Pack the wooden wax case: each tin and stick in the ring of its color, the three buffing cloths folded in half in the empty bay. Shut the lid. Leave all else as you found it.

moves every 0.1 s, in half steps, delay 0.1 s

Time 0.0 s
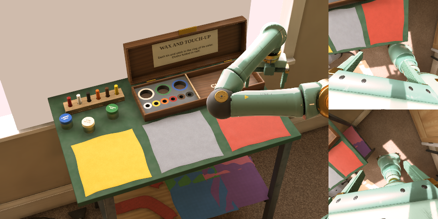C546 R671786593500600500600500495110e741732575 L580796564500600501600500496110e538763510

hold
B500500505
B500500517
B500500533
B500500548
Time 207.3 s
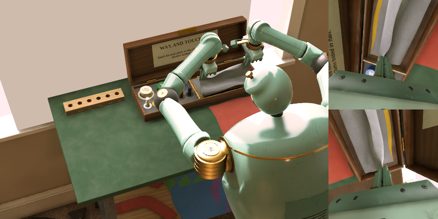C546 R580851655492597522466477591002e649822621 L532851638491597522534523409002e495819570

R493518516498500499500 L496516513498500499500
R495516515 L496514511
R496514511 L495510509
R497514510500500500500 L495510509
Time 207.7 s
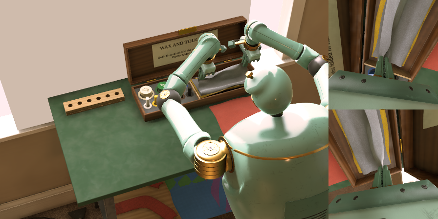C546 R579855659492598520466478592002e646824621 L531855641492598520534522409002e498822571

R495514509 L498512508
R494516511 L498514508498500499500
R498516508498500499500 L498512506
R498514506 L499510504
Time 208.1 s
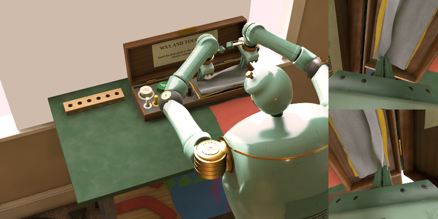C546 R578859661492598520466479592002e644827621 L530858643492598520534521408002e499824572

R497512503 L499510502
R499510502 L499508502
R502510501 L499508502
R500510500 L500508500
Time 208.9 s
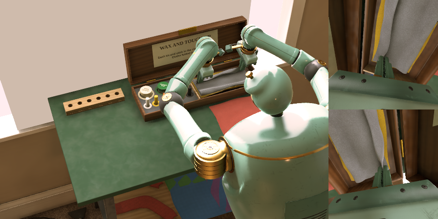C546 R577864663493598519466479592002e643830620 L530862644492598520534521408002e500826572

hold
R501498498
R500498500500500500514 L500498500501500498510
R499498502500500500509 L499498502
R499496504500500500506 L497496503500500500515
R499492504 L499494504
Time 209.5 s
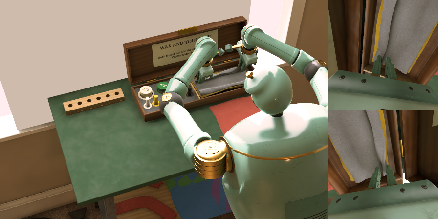C546 R577864663493598519466479592012e643830620 L529862644493598520534521408012e500826572

R499490502500500500514 L499490504500500500508
R497490501 L499488504
R500488500500500500504 L500486500500500500504
R501484496 L501484498
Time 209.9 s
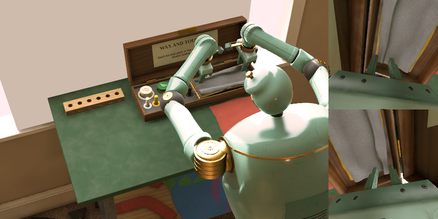C546 R577862664493598519466480592030e642829621 L529860645493598520534521408030e501825572

R502480494502500501504 L501482496500500500504
R502480492 L504480495
R502482492500500500500 L504480495
R502486494 L501484496
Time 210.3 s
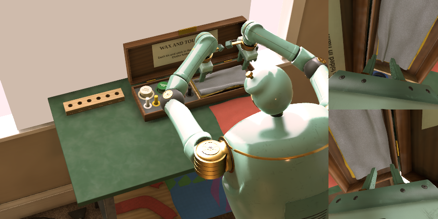C546 R577858663492598520466479592038e643827621 L529857645493598519534521408038e501823573

R501490496 L499490496
hold
R501498498500500500505 L500498500500500500505
hold
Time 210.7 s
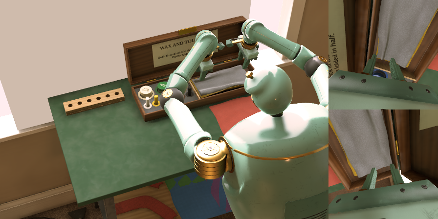C546 R577856662492598520466479592038e643825621 L529855644493598519534521408038e500822573

L501498498502500501497
R501498498500500500497
hold
hold
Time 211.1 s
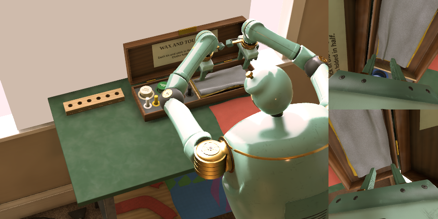C546 R577856662492598519466479592040e643825621 L529855644493598520534521408040e500822572

R499504496502500501500e501514498 L503504497502500501500
R499510491506500502500 L506510496506500502500
R497514489508500502500 L506514494508500502500
R495516488510500503500 L507516492508500502500
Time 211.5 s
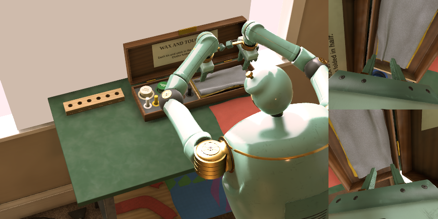C546 R577858661492597521466477591040e644828621 L530856644492597522534523409040e499823572

R494516487510500503500 L509516492509500505500
R495514488507500504500 L508514494508500502500
R498510493 L506512496504500501500
R499508496504500501500 L501508496504500501500
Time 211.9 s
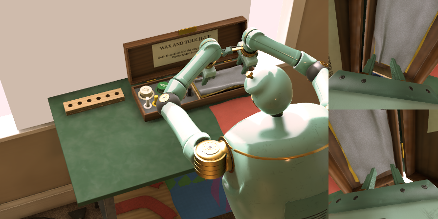C546 R576861659489596528467470590040e646832620 L531860643490595528533530411040e497827571

R499508496 L501508498502500501500
R501508496 L501508498
R501510498 L503508499
R501510498 L503508497
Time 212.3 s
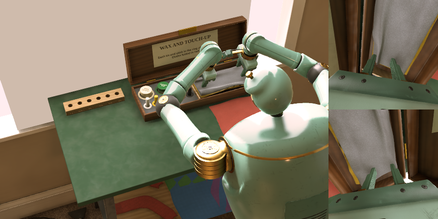C546 R576863659489595529467469589040e647833620 L531862642489595529533531411040e496828570

R501508498 L501508496
R501506498 L501506498
L500504500
hold
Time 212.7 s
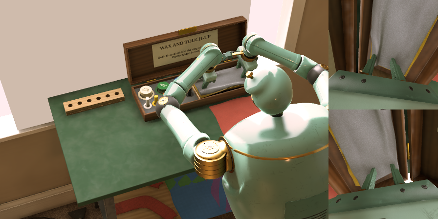C546 R576865658489595529467469589040e647835619 L532864642489595529533531411040e496829570

hold
R501502496 L501504496
R502502492 L502504492
R503502490 L503502490
R503502490 L503504490
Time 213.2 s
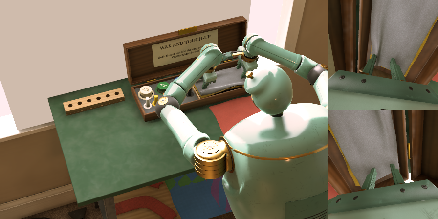C546 R576865658489595529467469589039e648835619 L532864642489595529533531411039e496829570

R503502490 L503504490
R505502491 L503504490
R505502491 L503504490
R503502490 L503504490
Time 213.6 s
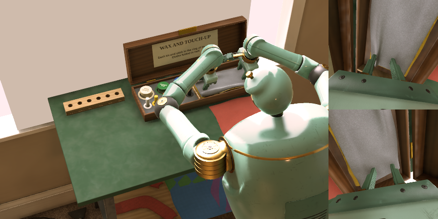C546 R577865656489595529467469589039e649835619 L533864640489595529533531411039e495829569

R503502490 L503504490
R502502492 L502502492
R502500492498500499500 L502500492
R502496494 L502498494
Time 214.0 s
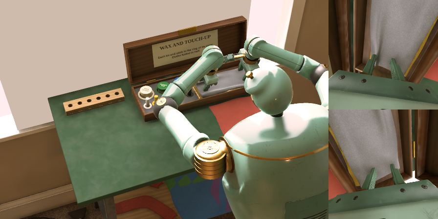C546 R577865654489595529467469589039e650835619 L533863638489595529533531411040e494829569

R503490497498500499500 L499492496498500499500
R503482497498500499500 L499484496496500499500
R503478499498500499500 L499478497
R503480499496500499500 L499480497498500499500
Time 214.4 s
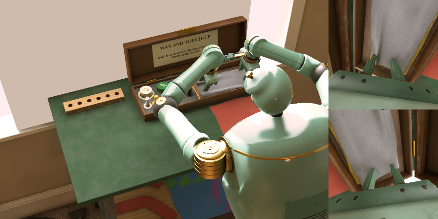C546 R578863654489595528467470589040e650833620 L533862637489595528533530411040e494828569

R503484499 L499482497496500499500
R503486499498500499500 L499486497
L501492498
hold
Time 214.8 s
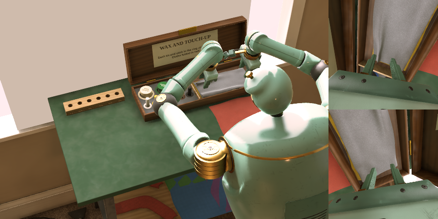C546 R578860654490596526467472590040e650830620 L533858637490596526533528410040e494825569

hold
hold
hold
R501490496500500500504 L501490496500500500504
R502480492498500499500 L504480493498500499500
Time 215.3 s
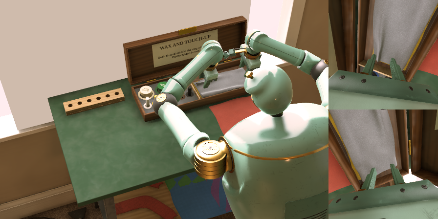C546 R578860654490596526467473590041e650830620 L533858637490596526533528410040e494825569

R506470487 L506470487
R509466484497500497500 L507468484496500499500
R511468478495500496500 L509468478494500498500
R514472471494500498504 L511472472494500498504
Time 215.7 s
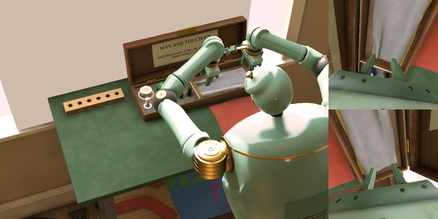C546 R580853651491597524466475591044e650825621 L534852634491597524534525409044e494820569

R517478459494500498500 L516478463494500498500
R521484448492500498500 L521484450492500498500
R526488439490502497500 L524488438490500497500
R529492432489502494504e528478497 L528492433489502494504e485482489
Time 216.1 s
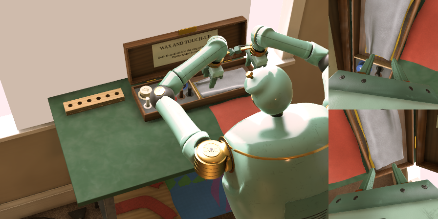C546 R584849641493598519466479592048e655819621 L538847625492598519534521408048e491814568

R531498426489500494500 L529496430489502496500e485484489
R530502428489500496500 L527502429489502496500e490486492
R532506428489502496500 L529506430489500496500
R532510428489502496500 L529510430490500497500
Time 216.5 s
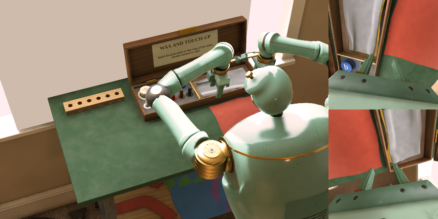C546 R590849626495599512467487593052e661814619 L544847610496599512533513407052e488810566

R530512428490502497500 L529512432490502497500
R529514430490502497500 L528512433489502496500
R525516437490502497500 L526514441490502497500
R522516446491500495500 L522516451492502498500e499512502
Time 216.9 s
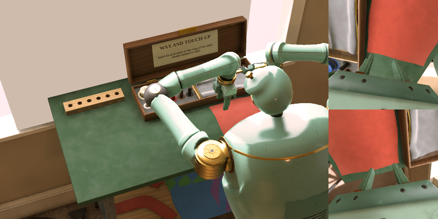C546 R596851611497600506468494595052e667812618 L551850595498600506532506406052e487808564

R517518459493500496500 L517518459492502498500e499516502
R512520468494500498500 L512520468494500498500
R511522474 L511520474496500499500
R509522478498500499500e502524501 L509522478
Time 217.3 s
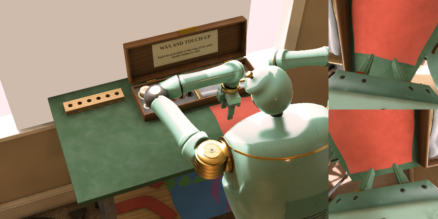C546 R600856602499600501468499595052e669813617 L554854587499600501532502405052e487810565

R506518483498500499500e502520501 L507520485498500499500
R503512490498500499500 L503512490
R502506494 L502506492
hold
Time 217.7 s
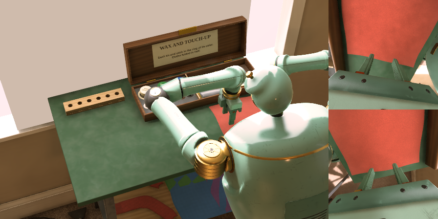C546 R601859599500600500468500595052e670816617 L555858584499600500532501405052e487813565

hold
hold
hold
R500506500 L500504500
R500512500 L500512500
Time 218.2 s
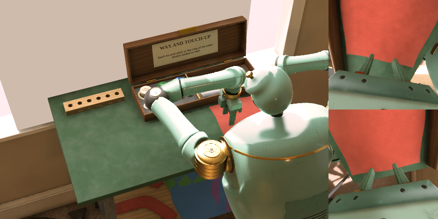C546 R601860599500600500468500595052e670817617 L555858584499600500532501405052e487813565

R501518498 L500520500
R501522498 L501522498
R501524498 L501524498
R501522498 L500522500
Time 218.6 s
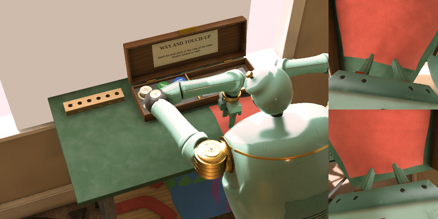C546 R601864599500600500468500595052e670820617 L555863584499600500532500405052e487816565

R501518498 L500518500
R500514500 L503514499
R501512498 L503510499501500498500
R501510498 L501510498
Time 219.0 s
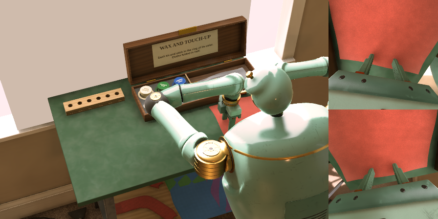C546 R601868599500600500468500595052e670823617 L555867585499600500532500405052e487819565

R500508500 L498510499
R500508500 L500508500
hold
hold
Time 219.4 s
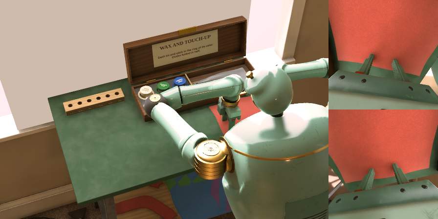C546 R601870599500600500468500595052e671824616 L555868585500600500532500405052e486821565

R500504500500500500492 L500504500500500500492
hold
hold
hold
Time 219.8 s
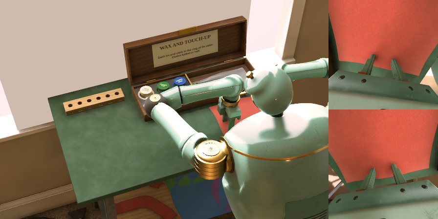C546 R601870599500600499468501595045e670824617 L555868584500600500532500405045e486821565

R500504500501500503493 L500504500500500500493
hold
R499504502500500500493 L500504500500500500493
hold
